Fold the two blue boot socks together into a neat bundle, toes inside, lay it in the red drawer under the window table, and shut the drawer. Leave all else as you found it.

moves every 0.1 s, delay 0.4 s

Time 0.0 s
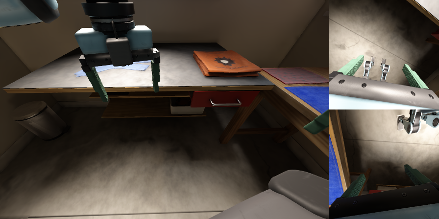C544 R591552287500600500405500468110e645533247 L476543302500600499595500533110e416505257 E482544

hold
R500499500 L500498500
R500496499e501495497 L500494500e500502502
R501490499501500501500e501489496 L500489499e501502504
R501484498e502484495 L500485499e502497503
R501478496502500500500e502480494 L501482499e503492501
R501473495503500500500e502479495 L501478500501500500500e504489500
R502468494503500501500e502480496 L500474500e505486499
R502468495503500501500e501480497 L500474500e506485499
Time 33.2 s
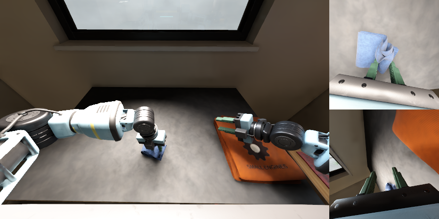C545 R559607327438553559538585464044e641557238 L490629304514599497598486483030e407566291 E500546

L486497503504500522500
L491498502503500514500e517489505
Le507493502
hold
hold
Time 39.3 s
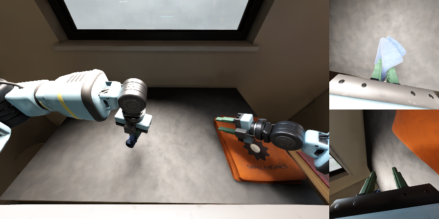C545 R559607327438553559538585464044e641557238 L465603306480598503596520482013e400545291 E500546

B486487454
B484485446
B482483439
B479481433
B477480428
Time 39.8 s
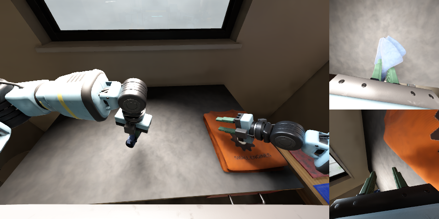C545 R559607327438553559538585464044e642557238 L465603306480598503596520482013e401545291 E500546

B476479424
B476478421
B476478420
L500500500 B476479421
B476479422
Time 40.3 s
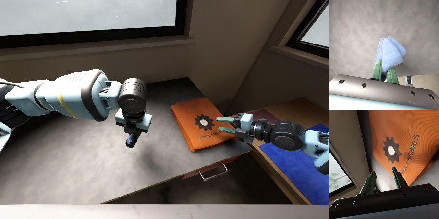C545 R559607327438553559538585464044e639557243 L465603306480598503596520482012e397545289 E500546

B477479425
B478481430
B480482436
B482484442
B485486451
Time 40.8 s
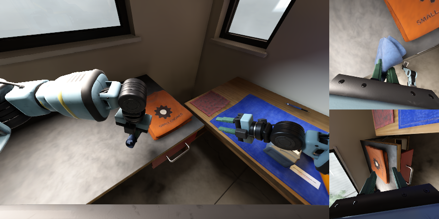C545 R559607327438552559538585464044e641557238 L465603306480598503596520483012e400545291 E500546

B488489460
B491491469
B494494479
B497497489
hold
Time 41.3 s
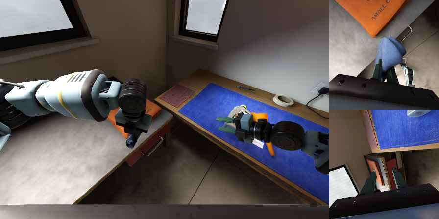C545 R559607327438552559538585464044e641557238 L465603306480598503596520483012e400545291 E500546

hold
hold
hold
hold
hold
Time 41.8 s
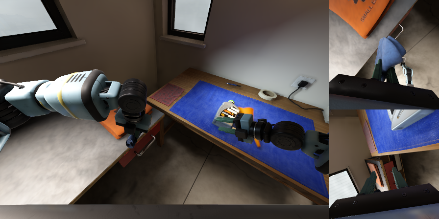C545 R559607327438553559538585464044e641557238 L465603306480598503596520483012e401545291 E500546

hold
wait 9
R481511497500499500500
R462522494500498500500e490529517
R453527493500498500500
R453526493500498500500
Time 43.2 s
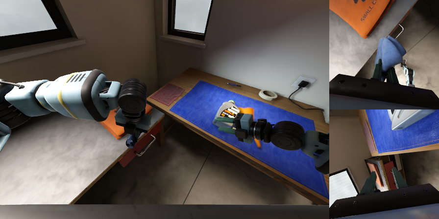C545 R559607327438553559538585464044e641557238 L465603306480598503596520482012e400545291 E500546

R453525492500498500500
R453526492500498500500
R453527493500498500500
R453527493500498500500
R454527492500498500500
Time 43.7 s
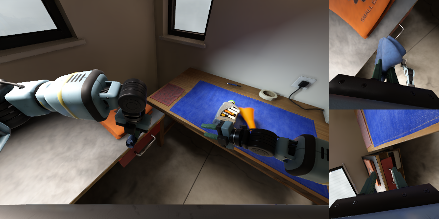C545 R538618324436553556539585465044e633576248 L465603306480598503596520482012e400545291 E500546

R454527492500498500500
R454527493500498500500
R453526493500498500500
R453527492500498500500
R454526493501498500500
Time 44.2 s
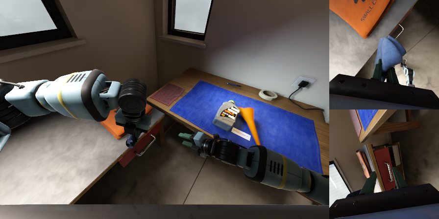C545 R516632320434553554540585466044e619594253 L465603306480598503596520482012e400545291 E500546

R454527496501498500500
R455528500500498500500
R459527509
R465524517
R474520517
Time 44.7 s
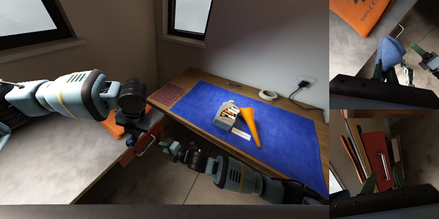C545 R490646316432552552541585468044e598611255 L465603306480598503596520482012e400545291 E500546

R483515513500500500460
R491508508500500500460
R496502504500500500460
R500500501500500500472
hold
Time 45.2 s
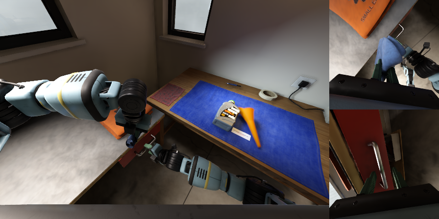C545 R469660321431552551542585469044e576617259 L465603306480598503596520482012e401545291 E500546

hold
R504506498 L500500500500499500500
R510506493 L502502498500491500500
R519505486 L504505496500482500500
R530505477 L505506495500477500500
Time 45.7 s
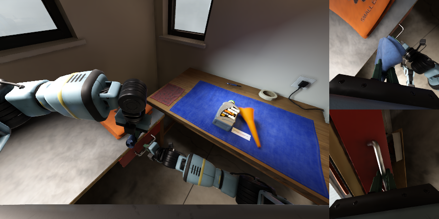C545 R466660323431551551541586469012e572617260 L465603306480598503596520482012e400545291 E500546

R538505471 L506506495500476500500
R542505468 L506506494500476500500
R542505468 L505506495500476500500
R543504468 L505506495500475500500e502503501
R543504467 L506507495500475500500
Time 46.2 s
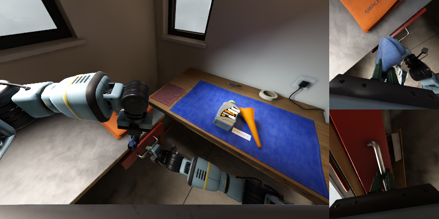C545 R472660319431551551541586469012e578618256 L467605305480598499598520505012e402547291 E500546

R543504468 L506507495500475500500
R541504469 L506506495500475500500
R536503473 L506506495500475500500
R530503478 L506506495500476500500
R520503486 L504504497500484500500
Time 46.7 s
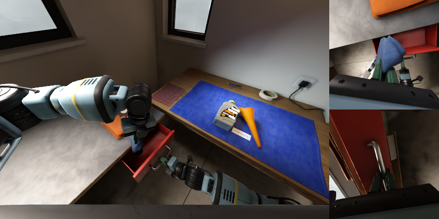C545 R494660302431551552540586469012e602616239 L470609302483598489583520552012e404550292 E500546

hold
hold
hold
hold
hold
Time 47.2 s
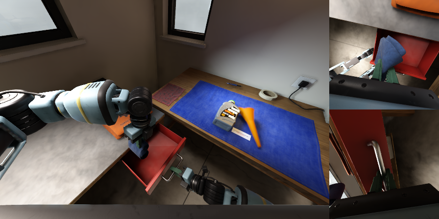C545 R507661293431551552540586469012e612612230 L472611300488598484559520578012e404553292 E500546

hold
L500500500500499500500
hold
hold
hold
hold
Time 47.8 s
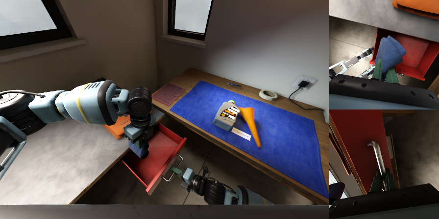C545 R507661292431551552540586469012e612612230 L472611300488598484559520578012e404553292 E500546

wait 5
L500520499
L500541498e501518498
L499550498
L499548499
L499548497
L499547498
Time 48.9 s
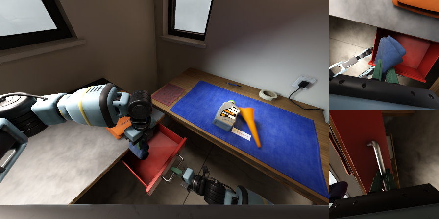C545 R507661293431551552541586469012e612612230 L472617300488598483559520578012e403555292 E500546

L499544498e504520496
L500538500
L507527509
L514517517
L517512521
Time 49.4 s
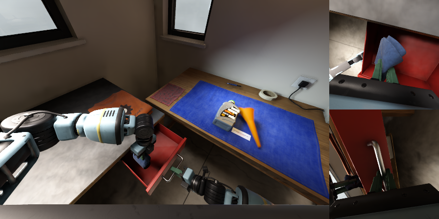C545 R507661293431551552541586469012e612611230 L471644298488598483559520578012e405569289 E500546

L517513521
L516514521
L515515520
L514516517
L511516513
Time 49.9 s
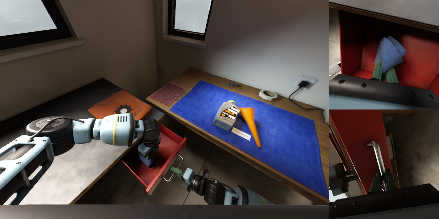C545 R507661292431551551541586469012e612611230 L477657306488598483559520578012e416576290 E500546

L508514510
L507513509501500500540
L506508508501500500540
L506502508501500500536
L507500509e512497501
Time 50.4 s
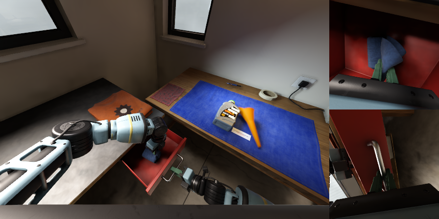C545 R507661292431551551541586469012e612611230 L483665314488598483559520578012e426580290 E500546

L508500508e513497501
L505500506
L502498502
L500487500
L500475500
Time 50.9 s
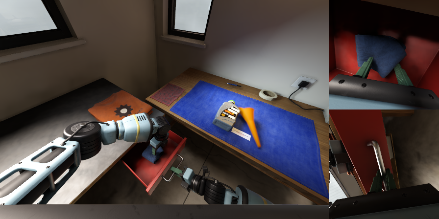C545 R507661293431551551541586469012e612612231 L487668320488598484559520578060e434582290 E500546

L500463500
L500455499e486476509
L497452497e485473509
L494453493
L486459486
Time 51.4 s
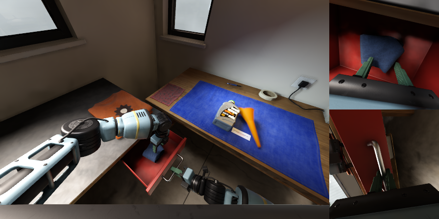C545 R507661293431551551541586469012e612611231 L487660320488598485559519578060e433579292 E500546

L477467478
L471474472501503498500
L469478470503507497500
L468481469504508496500e453486486
L468481469504508496500
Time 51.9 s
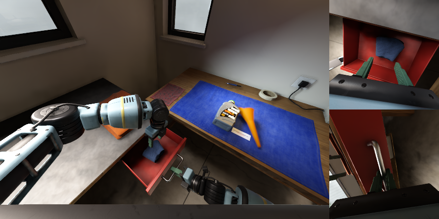C545 R507661293431551551540586469012e612611230 L483636316488598485559519579060e422567295 E500546

L468481469504508496500
L469481470504508495500
L469481470504508495500
L471482471504508496500
L482489482502505498500
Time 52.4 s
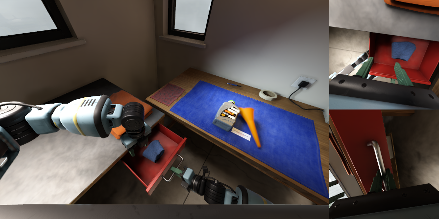C545 R507661293431551551540586469012e612611230 L464623298494600494570508571060e392558285 E500546

L494496494
L501500500
hold
hold
hold
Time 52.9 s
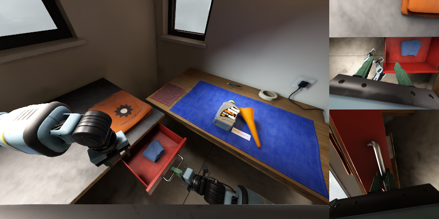C545 R507661293431551551540586469012e612611231 L453616287500600501578499563060e377555274 E500546

R495503506
R483504515
R470504526
R462504532
R459504535
R459504534
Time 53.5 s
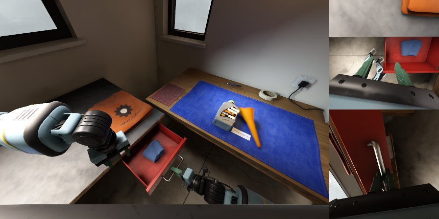C545 R505661294431551551541586469012e609613234 L453616287500600500578500563060e377555274 E500546

R459504534
R460505534
R461505532
R464505530
R471505524
